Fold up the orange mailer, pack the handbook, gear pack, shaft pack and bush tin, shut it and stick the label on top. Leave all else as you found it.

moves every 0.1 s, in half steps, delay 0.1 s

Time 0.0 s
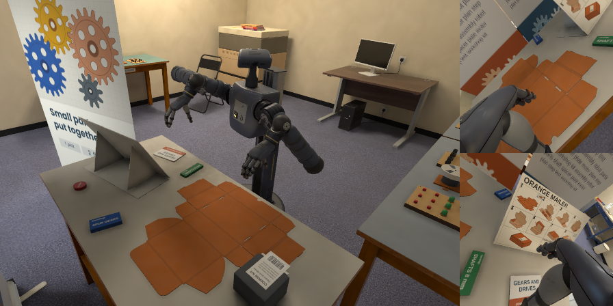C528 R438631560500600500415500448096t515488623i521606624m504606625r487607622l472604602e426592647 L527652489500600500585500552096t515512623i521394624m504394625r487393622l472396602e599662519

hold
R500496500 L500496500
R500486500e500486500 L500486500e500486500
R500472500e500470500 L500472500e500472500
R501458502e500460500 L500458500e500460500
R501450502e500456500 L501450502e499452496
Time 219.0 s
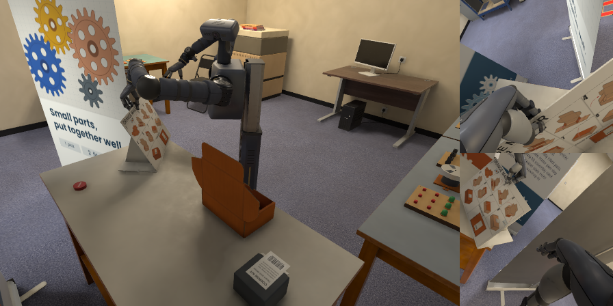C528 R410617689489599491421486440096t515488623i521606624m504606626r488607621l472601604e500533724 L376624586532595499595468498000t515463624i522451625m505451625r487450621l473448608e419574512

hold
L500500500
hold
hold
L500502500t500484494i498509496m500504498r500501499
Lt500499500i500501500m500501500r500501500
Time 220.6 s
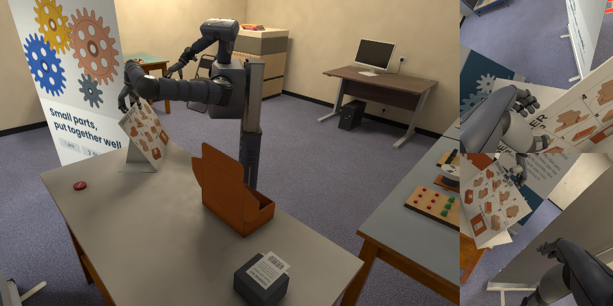C528 R410617690489599491421486440096t515488623i521606624m504606626r488607621l472601604e500533724 L374625586534594500594466498050t515486624i521421625m505422625r487422622l472419610e418575513

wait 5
L500498500
L497494500
L493488500
L486476501
L478460501
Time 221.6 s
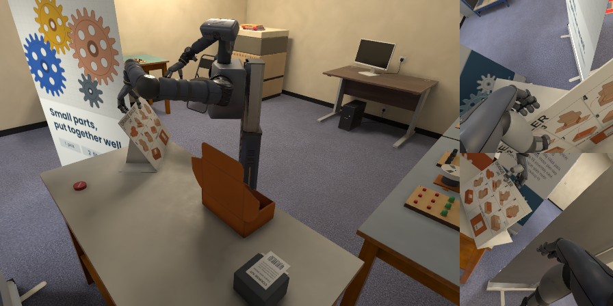C528 R410617689489599491421486440096t515488623i521606624m504606626r488607621l472601604e500533724 L373624586534594500594466498051t515486624i521420625m504421625r487420622l473418610e418574514

L473450500
L468446501
L467450492
L469456478500498503500
L476470473
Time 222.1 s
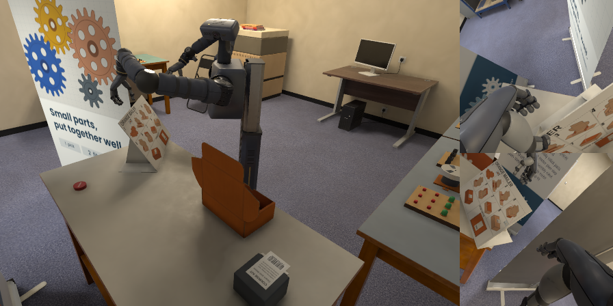C528 R410617690489599491421486440096t515488623i521606624m504606626r488607621l472601604e500533724 L367612586534594500594466498051t515486624i521420625m504421625r487420622l473418610e417570518

L488486484
hold
L500500500
hold
L492498479500498503500t500508500i500492500m500492500r500492500l500492499e507494490
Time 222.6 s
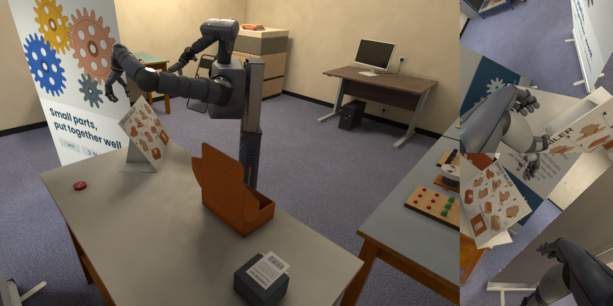C528 R410617689489599491421486440096t515488623i521606624m504606626r488607621l472601604e500533724 L363607582533594500594467499051t515486624i521420625m504421625r487420622l473418610e417568518

L480496441500496507500t500516500i500484500m500483500r500484500l500487498e520498466
L471494408500494510500t500519500i500480500m500477500r501481500l500483495e528504450
L467496393500494510500t500517499i500486500m500482500r500481499l500487495e532510445
L466498391499494513500t500511499l500491495e533512447
L466498391499494513500t500506499i500496500e534512451
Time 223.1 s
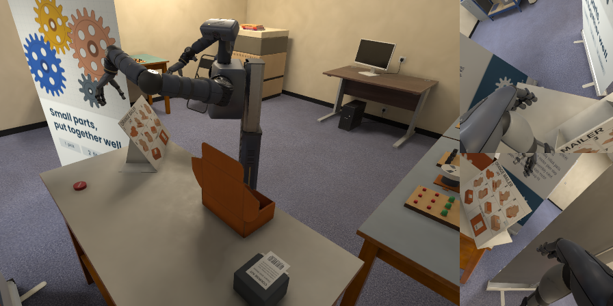C528 R410617689489599491421486440096t515488623i521606624m504606626r488607621l472601604e500533724 L357606566527596501596473503092t515506624i521400625m504398626r488400622l472401605e422569509

L467502396498494511500i500496499r500499500
L468512397498492511500
L467528403500492510500
L466544409500494510500
L465556414498494511500
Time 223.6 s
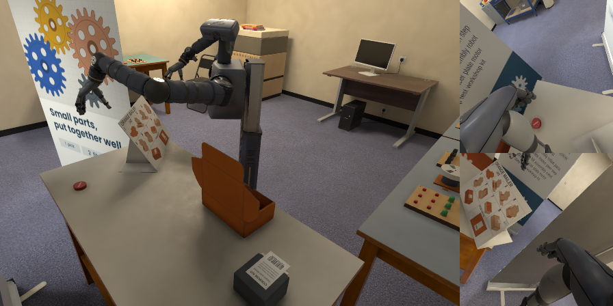C528 R410617690489599491421486440096t515488623i521606624m504606626r488607621l472601604e500534724 L347609538517599502598483509096t515511623i521395624m504395626r487394622l473400604e430574497

L465564417498494511500e516530478
L466568419497494510500e511528485
L468568417497494510500e506532488
L466570419500494510500e506536491
L467570423500494510500e502532496
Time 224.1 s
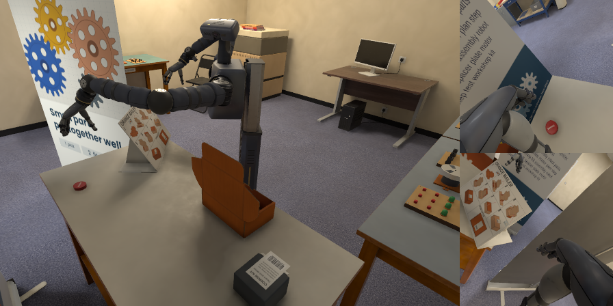C528 R410617690489599491421486440096t515488623i521606624m504606626r488607621l472601604e500533724 L337626515508600501599492514096t515511623i521395624m504395626r487394622l473400604e434583492

L472574434499496508500
L479578454499496508500
L487582472
L493588487
L496588495500500503500
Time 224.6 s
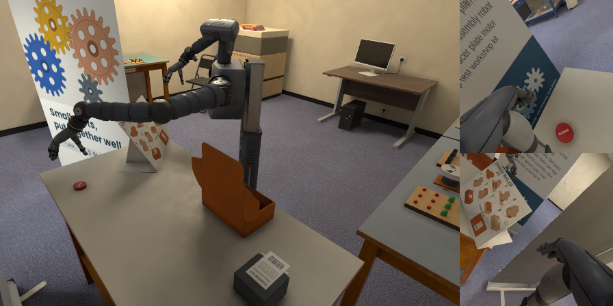C528 R410617689489599491421486440096t515488623i521606624m504606626r488607621l472601604e500534724 L330647499502600501598498518096t515511623i521395624m504395626r487394622l473400604e433592492

L498586497500498503500
L498572497e495524511
L499550498498500501500
L499528498
hold
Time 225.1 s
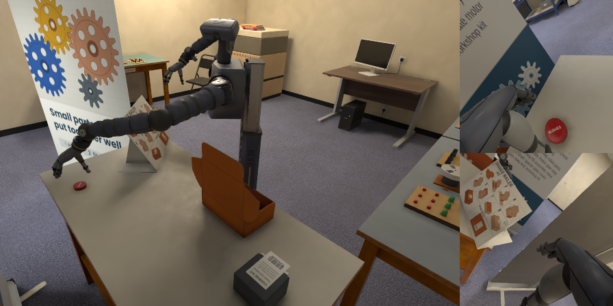C528 R410617689489599491421486440096t515488623i521606624m504606626r488607621l472601604e500533724 L329667498500600500598500519096t515511623i521395624m504395626r487394622l473400604e431600495

hold
hold
hold
L503514500t500497501i500507501m500503500r500504500l499505502
L507530503t500489501i500516501m500511500r500512500l499511505
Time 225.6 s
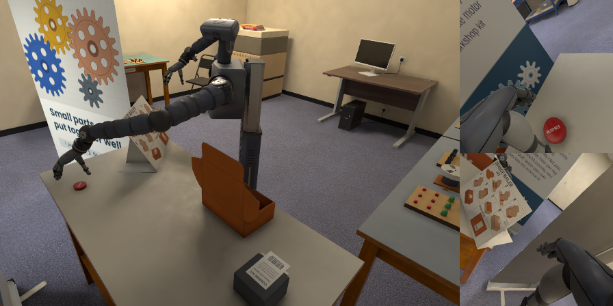C528 R410617689489599491421486440096t515488623i521606624m504606626r488607621l472601604e500533724 L329669498500600500598500519096t515511623i521395624m504395626r487394622l473400604e431601495

L510546503t500489501i500515501m500511500r500512500l499512504
L510552500t500488500i500512500m500511500r500512500l500513502
L507548500t500490500i500512500m500511500r500512500l500512500
L503536500t500489500i500512500m500512500r500512500l500510500
L500524503t500488500i500512500m500512500r500512500l500503500
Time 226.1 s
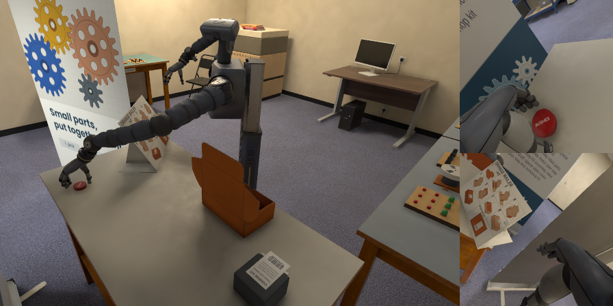C528 R410617689489599491421486440096t515488623i521606624m504606626r488607621l472601604e500533724 L331680498500600500598500519065t515495625i521417625m504412626r487413622l473421609e431606496

L501516502t500490500i500505500m500512500r500511500l500502500
L500508500t500490500i500499500m500505500r500505500
Lt500503500m500506500r500504500
Lt500495499i500506499m500501499r500504500l500503500
Lt501488498i500510498m500504498
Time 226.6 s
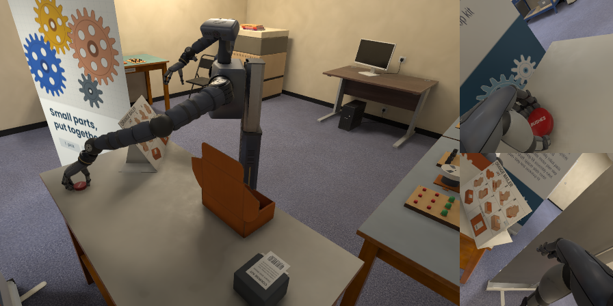C528 R410617690489599491421486440096t515488623i521606624m504606626r488607621l472601604e500533724 L332683499500600500598500519051t515488625i521422626m504424626r487425622l473424609e431608497

Lt501479497i500513498m500504498
Li499510499
Lt501478496i499512498m500506499r500503500l500502500
Lt501479497i499513498
Lt501480497l500502500
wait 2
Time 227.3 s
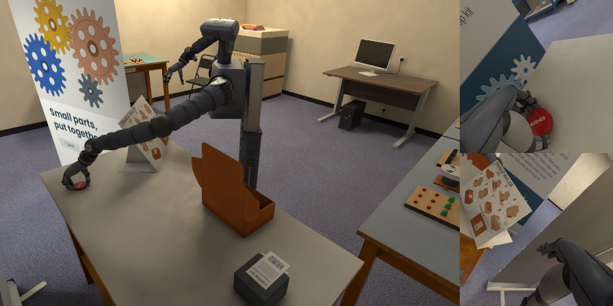C528 R410617690489599491421486440096t515488623i521606624m504606626r488607621l472601604e500533724 L331683498500600500598500519047t515486624i521424625m504424625r487431622l473429609e431608497

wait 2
R500492500 L500490500
R500482500 L500474500
R500466500 L501450502
R502454499e522496486 L505428504500502500500e514460478
R502446499e528506495 L509410509501506502500e517452473
R501444502e527512500 L511400512500508500500
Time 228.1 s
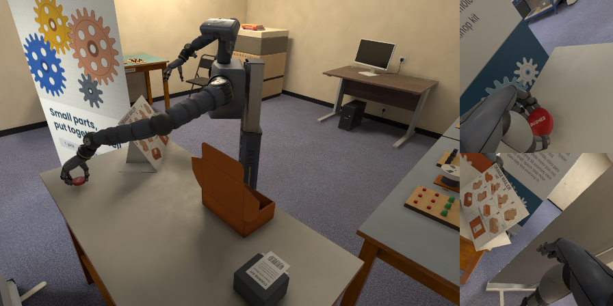C528 R410610689489599491421486440096t515488623i521606624m504606626r488607621l472601604e503532722 L332674499500600500598500518047t515486624i521424625m504424625r487431622l473429609e433603494

R501446502e524512502 L513394515500508500500
R500450500e518512504 L514392517500510500500
R500462500e512510506 L514392517502510499500
R500476500e506508505 L516394518502510499500
R500490500 L520398525500510500500
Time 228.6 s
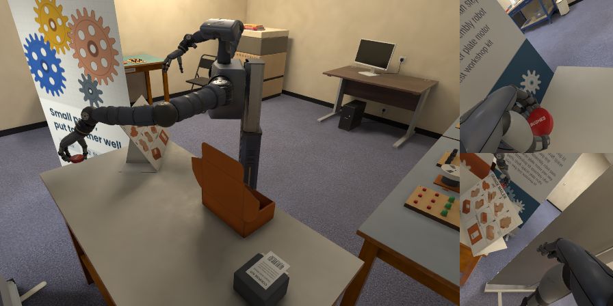C528 R410597689489599491421486440096t515488623i521606624m504606626r488607621l472601604e509535722 L335646502499600500599501510047t515486624i521424625m504424625r487431622l473429609e438591488

L525402534499510498500
L532406544500510497500
L537412552502510499500
L541416557500510500500
L541418557500508500500e510468497
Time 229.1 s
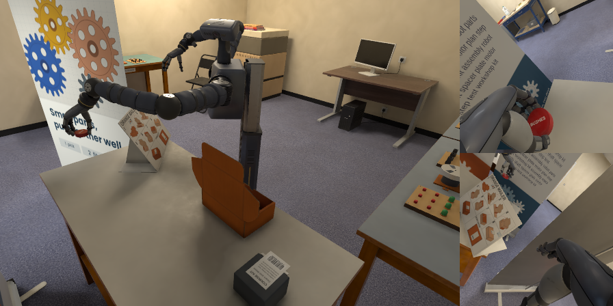C528 R410595689489599491421486440096t515488623i521606624m504606626r488607621l472601604e509535723 L343620512500600500600500501047t515486624i521424625m504424625r487431622l473429609e442583486

L540422555502508499500e504466502
L536428550502508499500e502470503
L526446540499506498500
L517464527500504500500
R500500500 L508484511
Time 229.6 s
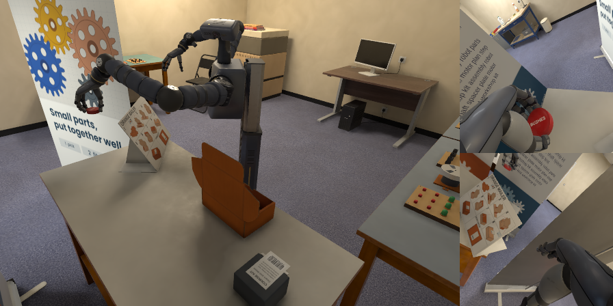C528 R410595689489599491421486440096t515488623i521606624m504606626r488607621l472601604e509535723 L353601526500600500600500494047t515486624i521424625m504424625r487431622l473429609e444576486

hold
L500500500
L500498500
hold
B500500506
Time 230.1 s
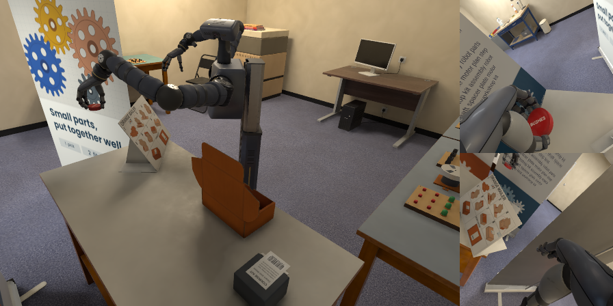C528 R410595689489599491421486440096t515488623i521606624m504606626r488607621l472601604e509535723 L354599527500600500600500493047t515486624i521424625m504424625r487431622l473429609e444575486

B500500517
B500500531
L502500496 B500500543
R499498496 B500500553
L502500496 B500500562
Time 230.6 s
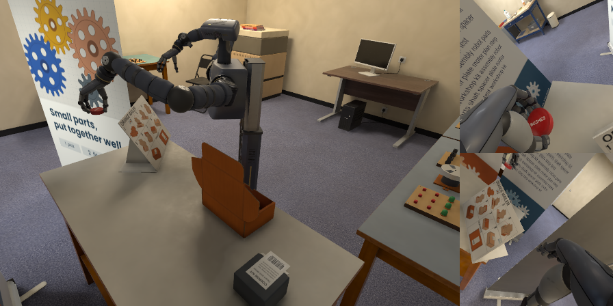C528 R404595682490599490426486434096t515488623i521606624m504606626r488607621l472601604e500535723 L361599516500600500600500501047t515486624i521424625m504424625r487431622l473429609e454575481

B500500568
B500500573
R502500499 L502498499 B500500576
B500500578
B500500577
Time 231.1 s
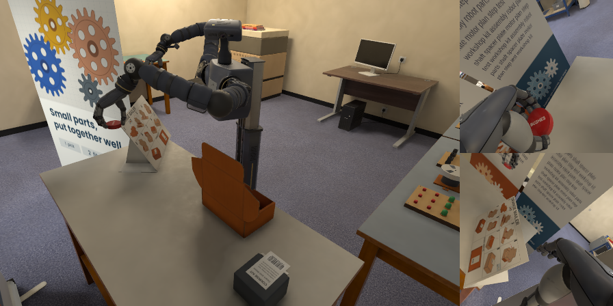C528 R388595650493599488448486416096t515488623i521606624m504606626r488607621l472601604e471535718 L394599479500600500596500530047t515486624i521424625m504424625r487431622l473429609e489575473

R500500500 B500500573
B500500567
B500500559
B500500550
R500500503 B500500540
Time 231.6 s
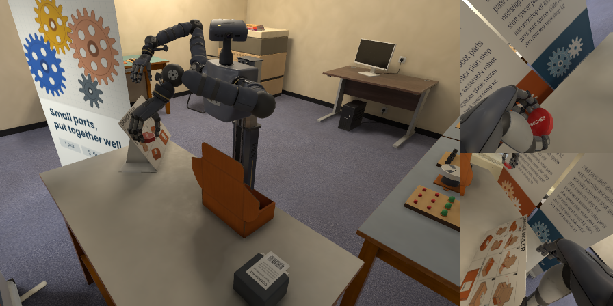C528 R382595620496599487471486405096t515488623i521606624m504606626r488607621l472601604e444535706 L431599456499600500585500552047t515486624i521424625m504424625r487431622l473429609e526575474

L498500504 B500500529
R500500503 B500500516
R501500504 L495498504
hold
L498498501
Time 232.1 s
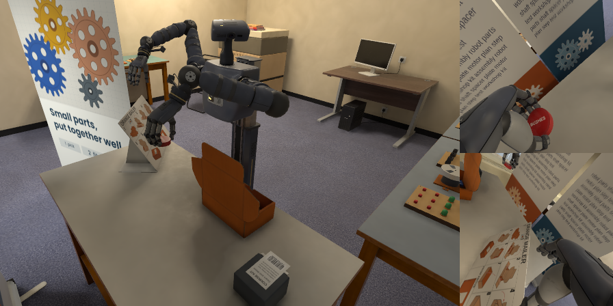C528 R382595611497599486478486403096t515488623i521606624m504606626r488607621l472601604e436535700 L442599451499600500581501559047t515486624i521424625m504424625r487431622l473429609e538575477

hold
hold
L514498509500502500500
L528498522500506500500
L548496537500512500500
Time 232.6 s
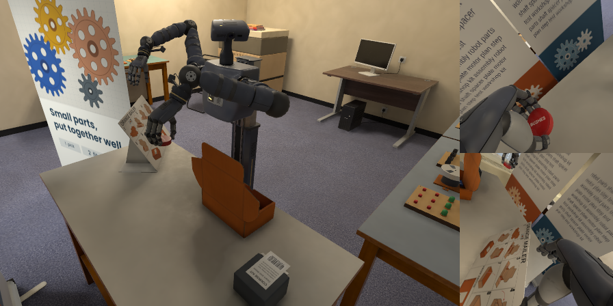C528 R381595611497599486478486403096t515488623i521606624m504606626r488607621l472601604e436535701 L443599452500600500582500558047t515486624i521424625m504424625r487431622l473429609e539575477

L566496551500516500500
L579496559500518500500
L584496562502520499500
L586498564502520499500t503480496i499514497m501506499
L586498564502520499500
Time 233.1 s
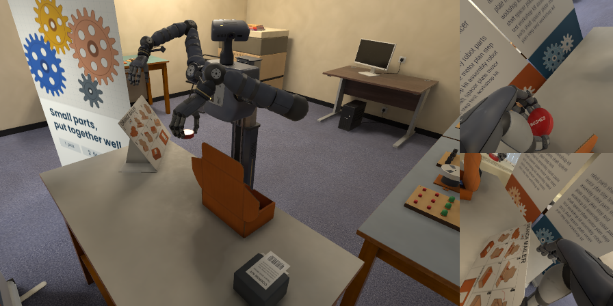C528 R382595612497599486478486403096t515488623i521606624m504606626r488607621l472601604e436535701 L462598467500600499590501544047t515486624i521424625m504424625r487431622l473429609e557580481

L586500561502520499500
L586504554502520499500
L585518535502522499500
L583536516502522499500
L581552496502522499500t500480497
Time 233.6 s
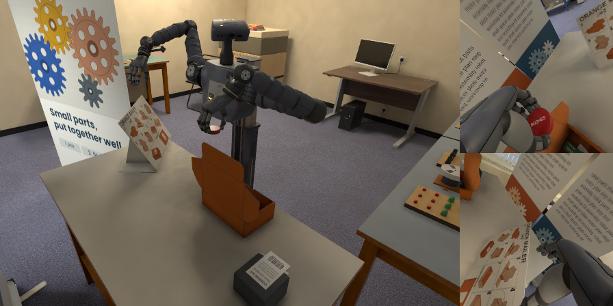C528 R381595612497599486478486404096t515488623i521606624m504606626r488607621l472601604e436535701 L485601479500600499596500527047t516486624i521424625m504424625r487431622l473429609e578586492

Re499500498 L580562482502522499500e563536563
L577566474503522500500
L573568472500522500500
L562574470500518500500
L551580468500514500500
